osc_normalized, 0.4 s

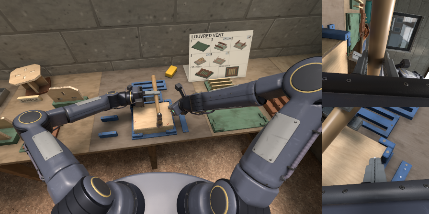R 497 -53 96, 47 43 -77, 68 -74 0, 0. L 528 16 151, 13 -99 0, 5 0 100, 28. Base. Head 0 53. Camera 48 0 700, 60 0 -80, 0 -100 0

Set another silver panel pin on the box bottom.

[-0.002, 0.001, -0.028, 0.060, -0.066, -0.001, 1.00, 0.000, -0.002, 0.000, 0.000, 0.000, 0.000, 1.00, 0.000, 0.000, 0.000, 0.000, 0.000]
